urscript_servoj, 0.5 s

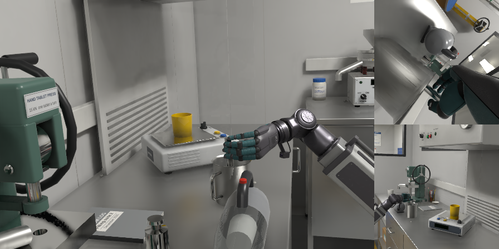R joints 57 131 9 59 -70 -134, 469 -349 1006, 77 -64 -8, 62 77 -13, 25, tips 15 28 122, 21 68 123, 4 67 123, -12 67 119, -28 67 108. Torso joints 226. Camera 1062 494 1315, -48 -85 -22, -86 50 -6
servoj([0.9951, 2.2951, 0.009, 1.0281, -1.2255, -2.3316])
rq_move(187)
set_thumb([0.015, 0.028, 0.122])
set_index([0.021, 0.068, 0.123])
set_middle([0.004, 0.067, 0.123])
set_ring([-0.012, 0.067, 0.119])
set_little([-0.028, 0.067, 0.108])
set_torso([0.226])

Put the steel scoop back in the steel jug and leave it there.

servoj([1.0759, 2.2538, 0.047, 1.2468, -1.4433, -2.3738])
rq_move(184)
set_thumb([0.015, 0.027, 0.122])
set_index([0.021, 0.067, 0.123])
set_middle([0.004, 0.068, 0.123])
set_ring([-0.012, 0.069, 0.119])
set_little([-0.028, 0.072, 0.108])
